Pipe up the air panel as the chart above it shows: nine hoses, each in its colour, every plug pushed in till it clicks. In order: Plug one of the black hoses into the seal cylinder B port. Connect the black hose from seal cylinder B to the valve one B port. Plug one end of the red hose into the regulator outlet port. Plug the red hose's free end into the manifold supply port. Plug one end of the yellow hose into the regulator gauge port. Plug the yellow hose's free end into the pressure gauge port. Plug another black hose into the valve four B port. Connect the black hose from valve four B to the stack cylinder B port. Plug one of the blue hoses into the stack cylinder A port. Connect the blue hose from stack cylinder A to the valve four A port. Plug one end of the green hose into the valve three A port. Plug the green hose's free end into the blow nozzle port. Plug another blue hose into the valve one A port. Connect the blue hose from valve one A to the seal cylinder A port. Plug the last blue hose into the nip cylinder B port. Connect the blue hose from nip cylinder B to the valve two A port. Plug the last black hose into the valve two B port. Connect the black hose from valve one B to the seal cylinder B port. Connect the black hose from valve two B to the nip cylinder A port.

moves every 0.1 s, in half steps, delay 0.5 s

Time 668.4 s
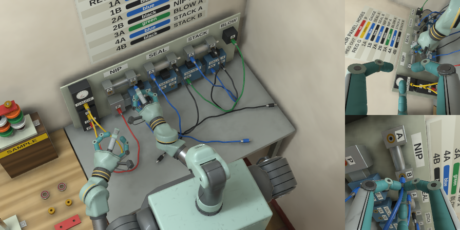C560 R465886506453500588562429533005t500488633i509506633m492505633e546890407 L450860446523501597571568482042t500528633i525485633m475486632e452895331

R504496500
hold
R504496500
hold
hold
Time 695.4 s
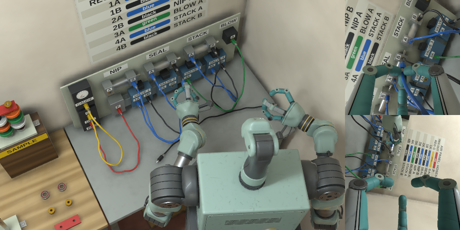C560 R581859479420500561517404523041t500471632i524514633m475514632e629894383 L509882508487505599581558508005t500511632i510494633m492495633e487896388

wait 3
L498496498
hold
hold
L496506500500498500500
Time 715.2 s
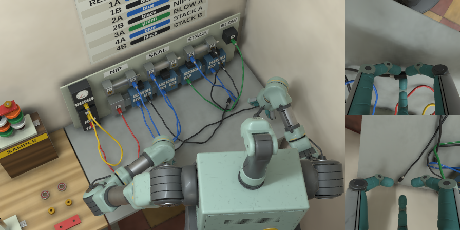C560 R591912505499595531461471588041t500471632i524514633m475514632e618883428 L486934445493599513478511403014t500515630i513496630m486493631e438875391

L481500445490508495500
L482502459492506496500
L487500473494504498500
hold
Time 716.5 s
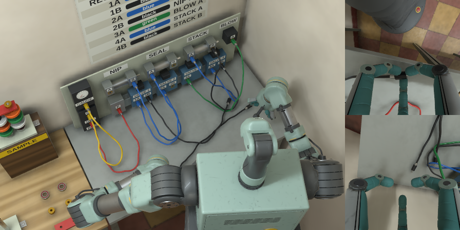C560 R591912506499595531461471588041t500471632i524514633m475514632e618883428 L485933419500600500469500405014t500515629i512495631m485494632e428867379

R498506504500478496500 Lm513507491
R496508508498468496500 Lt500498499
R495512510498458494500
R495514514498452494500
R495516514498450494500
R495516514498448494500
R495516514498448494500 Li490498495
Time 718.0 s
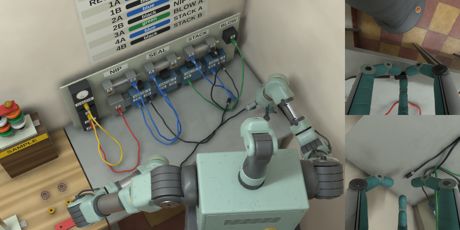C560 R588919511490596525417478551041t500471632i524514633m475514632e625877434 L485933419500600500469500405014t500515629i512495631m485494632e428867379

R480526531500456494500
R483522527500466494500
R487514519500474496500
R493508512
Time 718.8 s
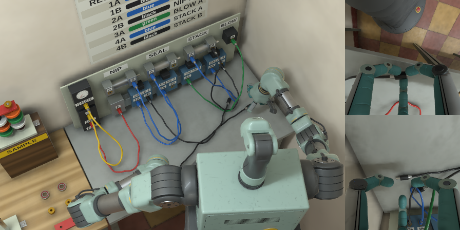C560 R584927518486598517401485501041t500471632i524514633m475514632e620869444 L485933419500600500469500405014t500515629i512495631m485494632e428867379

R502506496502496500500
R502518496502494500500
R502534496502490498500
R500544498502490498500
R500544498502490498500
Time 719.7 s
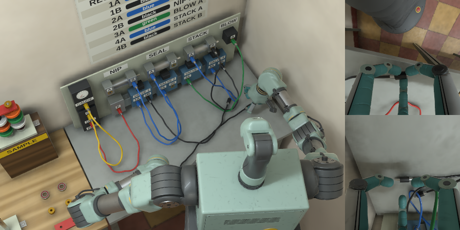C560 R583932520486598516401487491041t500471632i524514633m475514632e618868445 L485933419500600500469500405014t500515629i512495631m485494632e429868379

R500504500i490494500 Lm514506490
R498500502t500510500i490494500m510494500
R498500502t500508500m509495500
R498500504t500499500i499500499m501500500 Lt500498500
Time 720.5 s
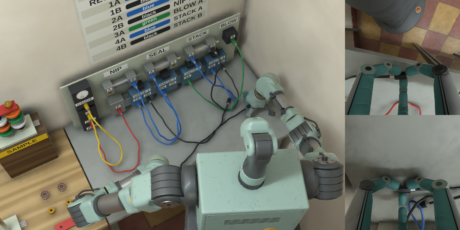C560 R582939520486598516402488488018t500485633i515508633m485509633e615869445 L485933419500600500469500405014t500515629i512495631m485494631e429868379

Rt500501499i493499496m507497496
hold
Lt500498499
Lm513507491
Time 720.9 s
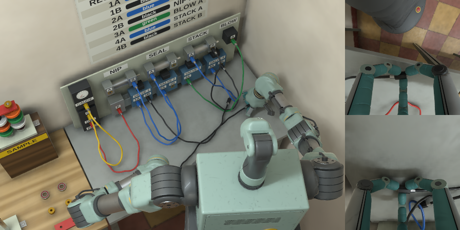C560 R582940521486598516402488488016t500484630i514506632m485507631e614868446 L485933419500600500469500405014t500515630i512495631m485494631e429868379

R502496496i493501497
R504494492m507496496
R507490486 L500498498
R513482477 L498498498
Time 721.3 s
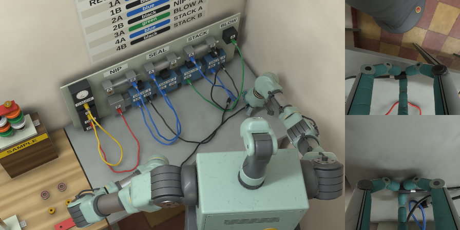C560 R581940522486598516402488488014t500485630i513504631m486507631e613868447 L485933419500600500469500405014t500515630i512495631m485493631e429868379

R518476467500502498500i492501496 L496498496500502500500
R526474453500504496500t500502499 L492498496
R533476444500506494500m508496495 L490496493500506500500
R539478434499510490500 L484496493500506500500
R540482430499512488500i491501495m509495494 L482496491500508500500
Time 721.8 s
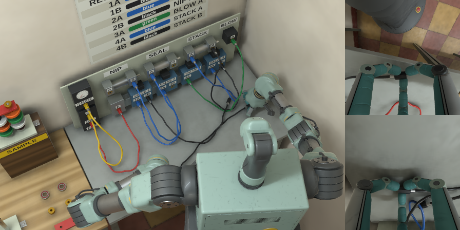C560 R582939521486598516402488488014t500484630i513504631m485507631e614868446 L485933419500600500469500405014t500515630i512495631m485494631e429868379

R540484428499512488500t500503498i490500494m510495493 L480498493500508500500t500498498
R538488428499510490500t500504498i489500494m511494493 L478500497500508500500
R536490432498508492500e534522454 L476504505500510500500i491497495e488488493
R529492439498508494500 L473508515500510498500
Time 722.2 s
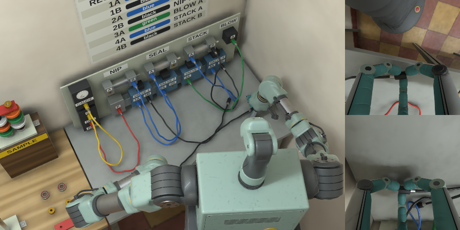C560 R585936515488598517401490489014t500485630i513504631m485507631e621872441 L484933419500600500468500405014t500515630i512495631m485494631e428867378

R523492451498506496500 L471512525500512498500i491497496
R516494465498504496500 L468516532502510500500
R511496479 L470518534502510500500
L476520533502508500500
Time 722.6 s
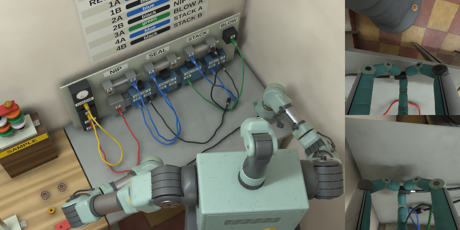C560 R592934502496599517400496496014t500485629i513504631m485507631e629877432 L480933418500600500463500407014t500515630i512495631m485494631e425864377

L483518525
L489516515
L494510508
Ri489501494 L498506504i493498497m510505494
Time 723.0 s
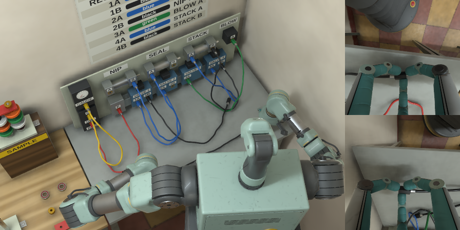C560 R596933495499599516400499499013t500485629i513504631m485507631e634879426 L476935422500600500457500409014t500515629i512495631m485494631e423862377

Lt500499500i498499499m504502498
Rt500503499 L502500498t500501500i501500500m499500500
L504498494t500502500i502499500m499499500
L504498492t500504500i503498500m498499500
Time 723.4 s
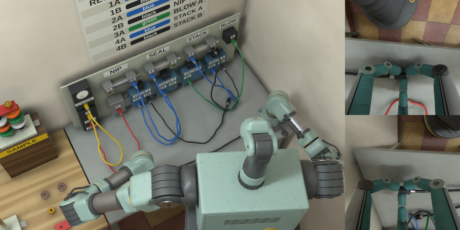C560 R596933494500599516400500500013t500485629i513504631m485507631e634879425 L473939426501600500455500411014t500515629i512495631m485494631e424862378

Rm511494492 L507498490t500505500i504497500m497498499
Lt500511502i511491501m491494500
L504498492t500509502i509492501m493494500
L504494494i507494501
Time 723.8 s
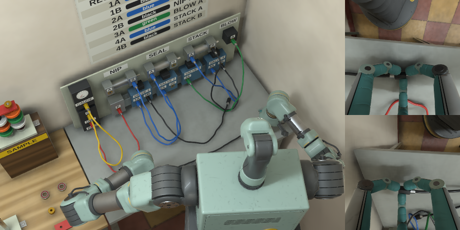C560 R596933494500599516400500500013t500486629i512504631m485507631e634879425 L472939427500600500455501411015t500516630i513495631m484493632e424862378

L502486494i503497501m498498501
L502472496t500501501
L500456498
L502444498
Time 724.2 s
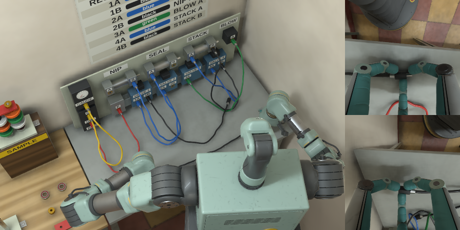C560 R596933494500599516400500500013t500486630i512504631m485507631e634879426 L473939426500600500455501411031t500524631i520490631m479489632e424862378

L502444498
Ri489501494m512494492 L500452498
L500468498
hold
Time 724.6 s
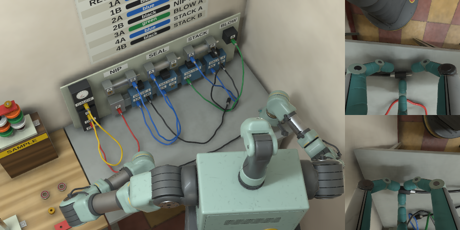C560 R596933494500599516400500500013t500486630i512504631m485507631e634879426 L473938425500600500455501411041t500528632i525486632m475486633e424862378

hold
Rt500502499
hold
hold
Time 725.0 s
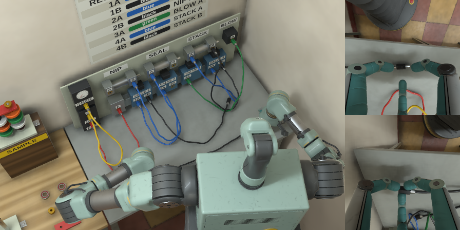C560 R596933494500599516400500500013t500486630i512504631m485507631e634879426 L473929425500600501455501411041t500529633i525486632m475486633e421858379

Ri489502494 L504496500500502496500t500494500i496502500m505502500
L506492504502504492500
L510486509507508484500i496502500m505502500
L513482513509510478500t500500499i498501499m502501498
L517476515514514471500t500497498i494503497m506504497
L519472519516516465500t500501499i498501499m502502499
L521468523518518459500t500497499i495503498m506504498
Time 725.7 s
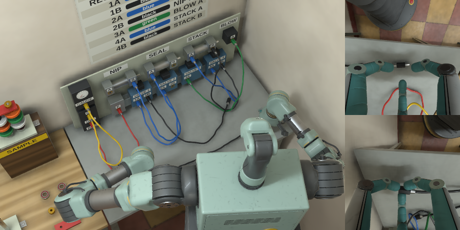C560 R596933494500599516400500500013t500486630i512504631m485507631e634879426 L473928425501600500455501411040t500528633i524486632m476486633e420857380

L523466525520520455500t500501502i502499502m497499502
L523466527520520455500m497498502
L525466527520520455500t500501501e485470483
L525468527520520455500
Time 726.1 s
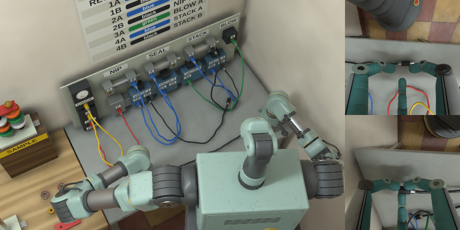C560 R596933494500599516400500500013t500486630i512504631m485507631e634879426 L475926427511599504451509413030t500523632i520488632m481489631e418853378

L525468527520520455500
L525468527520520455500
R500496498 L525466529520518455500
R496490500500498502500 L527466527522514457500
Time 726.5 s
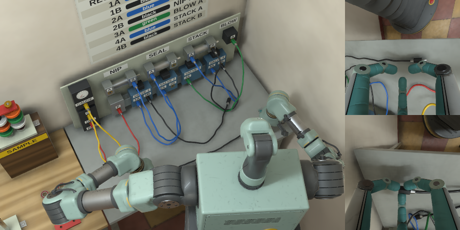C560 R596933494500599516400500500013t500486630i512504631m485507631e634879426 L479921431535593511447530421027t500522632i518489632m482490632e414846375

R490480501500494502500 L529466528522510459500
R482466503500488502500 L531464526524500461500
R472452505500484504500 L533462528524492465500
R462436506500478504500 L537460524522480469500
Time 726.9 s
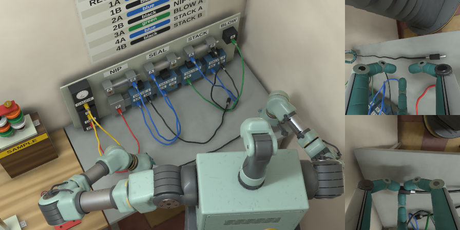C560 R596933494500599516400500500013t500486630i512504631m485507631e634879426 L483916435555582515448548429029t500522632i520488633m480489633e412843373

R452422507500474506500 L539460524521470473500
R447416509500470506500t500501499 L543458522521464475500
R445412511500468508500i489503494 L543458524521458477500
R445412511500468508500 L543456524521458477500
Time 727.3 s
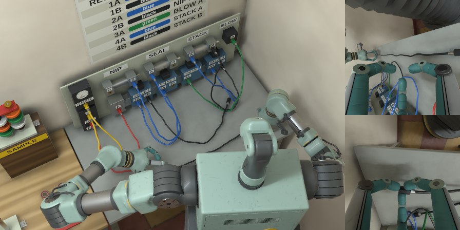C560 R595931495499599516400499497013t500486630i512504631m485507631e634879426 L488910441575563520458569441029t500522632i520488633m480489633e414846371

R443412511500468508500e475466551 L545456524521456477500
R441416511500470506500 L545456524521458475500
R439422513500472506500 L545458524521458477500e548554468
R445434513500478504500 L541462522517464479500e549554475
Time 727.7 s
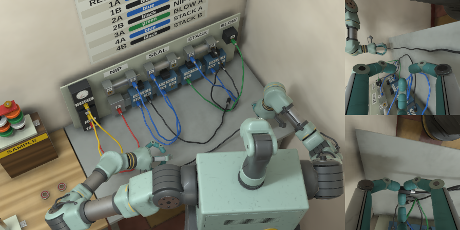C560 R587920496494599515401496484013t500486630i512504631m485507631e632876432 L494904446580546537478581446029t500522632i520488633m480489633e417852365

R451446511500482504500 L537462520515470483500e568566467
R457456510500486504500 L535464520513476485500
R453456512500484504500 L543456526513478485500
R445448513500482506500t500501500 L552448537513478487500
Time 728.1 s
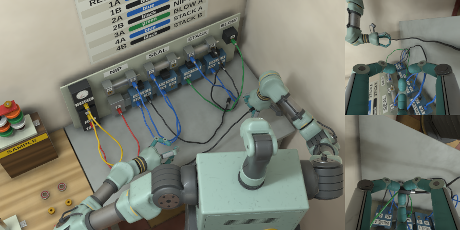C560 R578907498488598513406493467014t500485629i512504631m485507631e629870440 L501897451574531560501588453029t500522632i520488633m480489633e423859357

R437442515500480506500 L565434551511480487500
R435440519502480504500 L573424564509482488500
R433440519502480504500m512494491e440460537 L578416572507486488500
R433440519500480504500e438460535 L580412574505490490500
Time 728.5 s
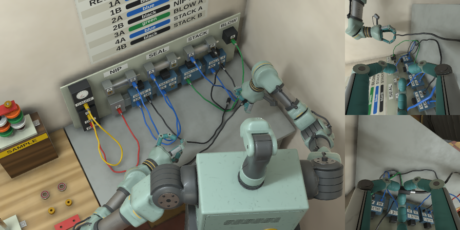C560 R570898500485598512410491457014t500485629i512504631m485507631e625865447 L506891455565519573517591462029t500522632i520488633m480489633e433869351

R437444515500480504500 L575416568505494490500
R445450513500484504500 L567424560504496492500
R457460510502486504500 L554440545
R468468506 L540454532502498496500
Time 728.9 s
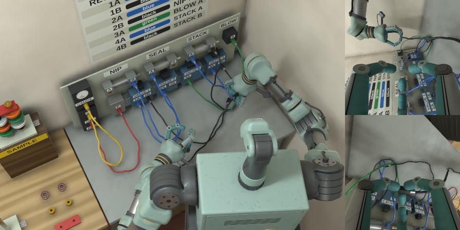C560 R561890502481598510415488448014t500485630i512504631m485507631e618859453 L514883461557508581528591471029t500522632i520488633m480489633e460886348

R480480501500494502500 L525470517
hold
hold
R500496498
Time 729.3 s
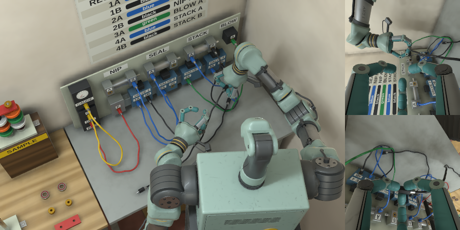C560 R549881506478597507422487439014t500485630i512504631m485507631e609853458 L527868474553502585536590475029t500522632i520488633m480489633e484896361

hold
hold
B501498500
Rm513494491 B506492500
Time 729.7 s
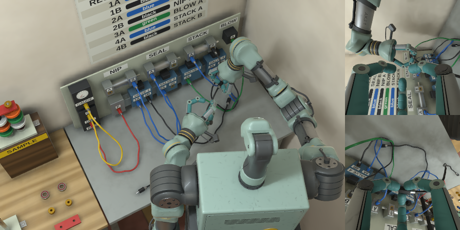C560 R545877507476597506425486435014t500485630i512505631m485507631e606850460 L532863479552501585538590476029t500522632i520488633m480489633e493898368

B513483500
B516479500
B511485500
hold
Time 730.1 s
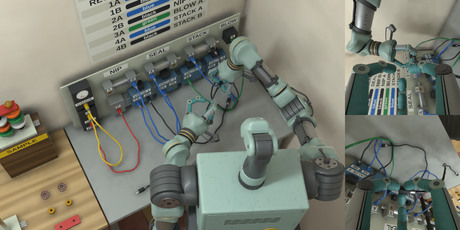C560 R545877507476597506425486435014t500485630i512505631m485507631e605850460 L532862479552501585538590476029t500522632i520488633m480489633e493898369

Ri489503495
hold
hold
hold
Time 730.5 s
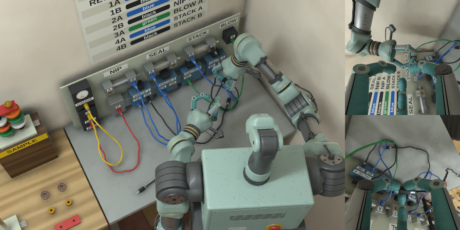C560 R550877512476597506425486435014t500485630i512505631m485507631e610850464 L538863484552501585538590476029t500522632i520488633m480489633e498898373

hold
hold
hold
hold
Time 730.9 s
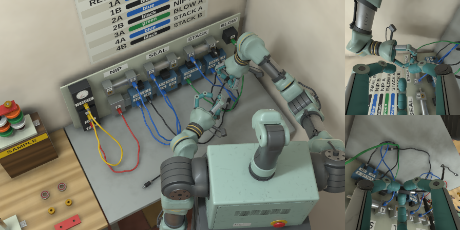C560 R551876512476597507425486435014t500485630i512504631m485507631e612850466 L538862483552500585538590477029t500522632i520488633m480489633e499898373

hold
hold
hold
hold
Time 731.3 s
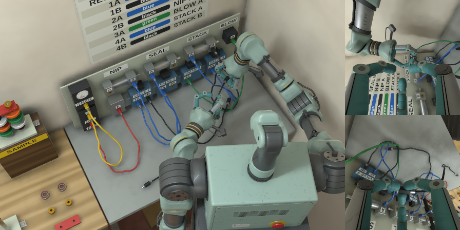C560 R551877513476597506425486435014t500485630i512504631m485507631e612850465 L539863485552501585537590476029t500522632i520488633m480489633e499898374

L507508510496498496500
L511518521490496491500
L520536539483492485500
L525548553477492481500
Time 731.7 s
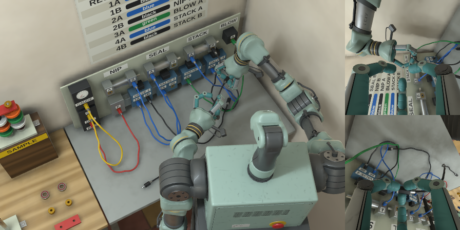C560 R551877512476597506425486435014t500485630i512504631m485507631e612850465 L539862484552501585538590476029t500522632i520488633m480489633e499898374

L529550568479492483500e548500549
L528544574483494487500e525498561
L528530574490496491500e504498568
L526518569e494496570
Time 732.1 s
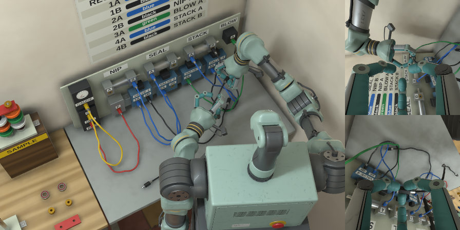C560 R551877513476597506425486435014t500485630i512504631m485507631e612850465 L539864485551501586539589475029t500522632i520488633m480489633e501898374

L525508559e497494564
L522502547e501494554
L516498531
L511498519
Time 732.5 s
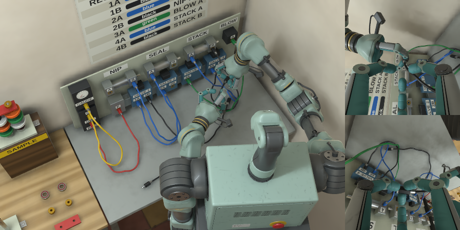C560 R551877512476597506425486435014t500485630i512504631m485507631e612850465 L543872495548506587548581468029t500522632i520488633m480489633e508898380

Rm513495491 L506498508
hold
hold
Lt500495500i497502500m504502500
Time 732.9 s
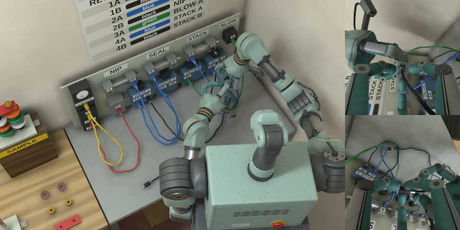C560 R551877513476597506425486435014t500485630i512504631m485507631e612850465 L548874507547507588551579466029t500522632i520488633m480489633e508897390

Ri489503494 Lt500494500i496503500m504503500
Lm505503500
Lt500496500i496503500m505503500
Lt500497500i496502500m505503500
Lt500497500i496502500m505503500
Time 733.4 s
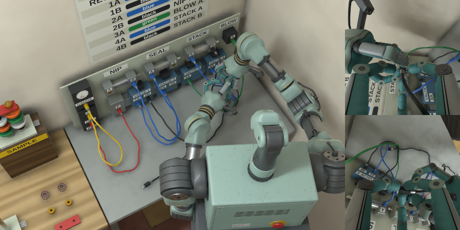C560 R551877513476597506425486435014t500486630i512505631m485507631e612850465 L549874509547507588550579466029t500522632i520488633m480489633e509897393

Lt500496500i495502500m505503500
Lt500496500i496502500m505503500
Lt500496500i496503500m505503500
Rm513494491 Lt500496500i496503500m500500499
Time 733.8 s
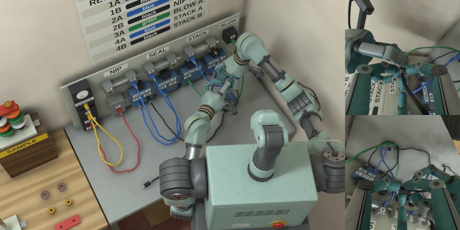C560 R551877513476597506425486435014t500486630i512505631m485507631e612850465 L549874509547507588550579466018t500516632i516491633m485492633e509897393

L502496498t500498498i496503497m505503496
Lt500490493i487508489m514508488
Lt500488491i484509486m518510485
hold
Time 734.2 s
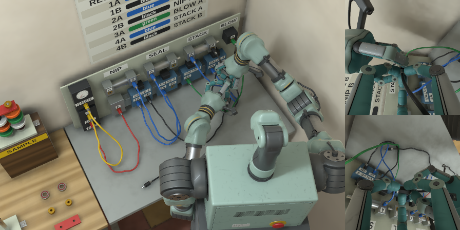C560 R551877513476597506425486435014t500486630i512505631m485507631e612850465 L549874509547507588550579466008t500512632i511493633m490495633e509897393

hold
hold
Ri495500498m507497496
Rt500499500i499500500m501500500
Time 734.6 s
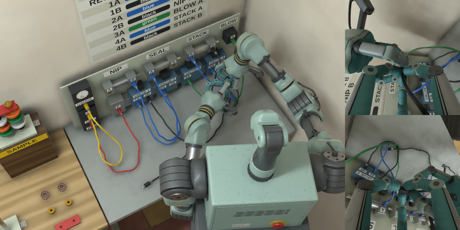C560 R551877513476597506425486435014t500485630i512504631m485507631e612850465 L549874509547507588550579466005t500511632i509495633m491495633e509897393

Rt500498500i501501500m499501500
Rt500497500i502502500m498501500
Rt500496500i503503500m497502500
Rt500491502i509507500m493505500
Rt500487502i513510501m491507501
Rt500490502i510508501m494505501
Rt500496501i505505501
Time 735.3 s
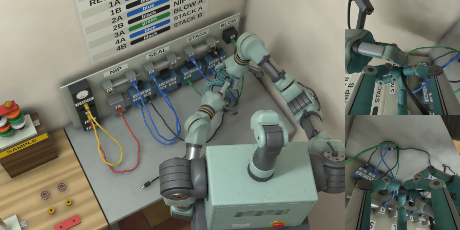C560 R551877513476597506425486435016t500484630i513504631m484508631e612850465 L549875509547507588550579466005t500510633i509494633m491495633e509897393

R500496496
Ri500503501
hold
hold
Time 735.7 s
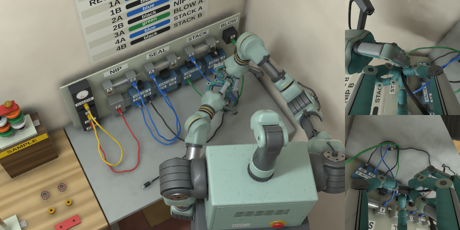C560 R551877513476597506425486435036t500473632i523511631m477513632e612850465 L549874509547507588550579466005t500510633i510495633m491495633e509897393

hold
Ri500503501
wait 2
R500496496i500503501 Lt500487490i482510484m519511483
Lt500485489i480511482m521512481
Lt500484487i479512479m523513478
R500492496502500502500
R502486496506500504500
R506478496511502511500
R510470495517502519500i499502501 Lt500487490i482510484m519511483
R514464495523504527500i499500500 Lt500488491i484509486m518510485
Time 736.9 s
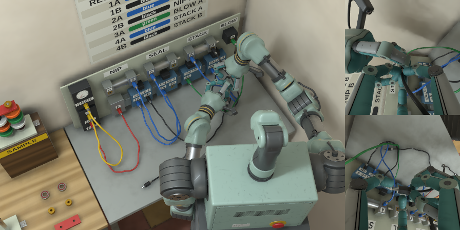C560 R551877512476597506425486435041t500472632i525514633m476514632e612850466 L549874509548507588550579466005t500510633i510494633m491495633e509897393

R516462495528504534500i500498499
R516466497532504536500
R516474499536506538500e515580439
R516482501536506538500e506586430
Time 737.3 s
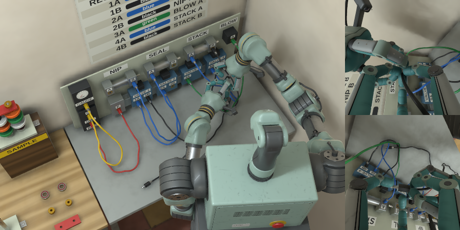C560 R552875512473596510426486435042t500472632i525516633m476514632e613850465 L549874509548507588550579466005t500510633i510495633m491495633e509897393

R514488503536506538500 L498498498
R516492501534508536500 L496498498502500498500
R520500495530512534500 L494498500504502496500
R529510485523522529500 L490498503511504491500
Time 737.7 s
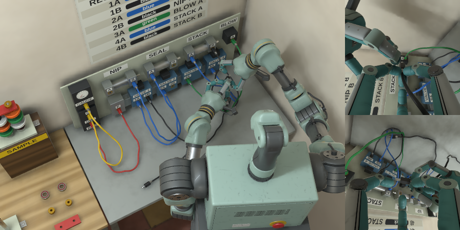C560 R554869512457587524427482434041t500472632i525515632m476514632e619858460 L549874509548507588550579466005t500510633i510495633m491495633e509897393

R535524476515530523500 L484498505517506485500
R540532468507536516500e489566405 L480498509523506479500
R540538464501538512500 L476496509527508475500
R538538462497540510500 L473496511527508473500
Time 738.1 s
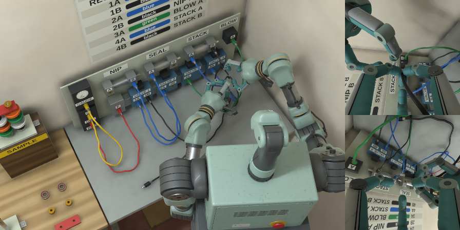C560 R555867513443572539429481433041t500472632i525515632m476514632e620871449 L549874509548507588551579466005t500510633i510495633m491495633e509897393

R536536466497536510500 L471498513527508473500
R532534468498534508500 L465502514525506473500
R530530471498530506500 L461506514523502473500
R523524477498524506500 L457508510519498473500
